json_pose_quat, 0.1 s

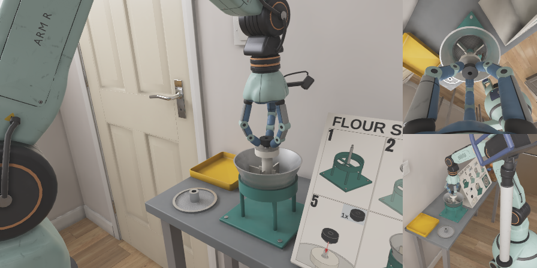R 461 18 202, 0 0 -100, -86 -51 0, 26, tips 0 -21 147, 18 11 147, -19 10 146. Base. Camera 3 -443 457, 50 80 -34, 83 -56 -9
{"arm": {"position": [0.461, 0.018, 0.202], "rotation": [0.001, -0.868, 0.496, -0.002], "gripper": 0.026, "thumb": [0.000, -0.021, 0.147], "index": [0.018, 0.011, 0.147], "middle": [-0.019, 0.010, 0.146]}, "base": [0.000, 0.000, 0.000]}

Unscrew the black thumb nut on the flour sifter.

{"arm": {"position": [0.460, 0.018, 0.202], "rotation": [0.002, -0.960, 0.280, -0.001], "gripper": 0.011, "thumb": [0.000, -0.008, 0.141], "index": [0.004, 0.002, 0.140], "middle": [-0.005, 0.004, 0.140]}}
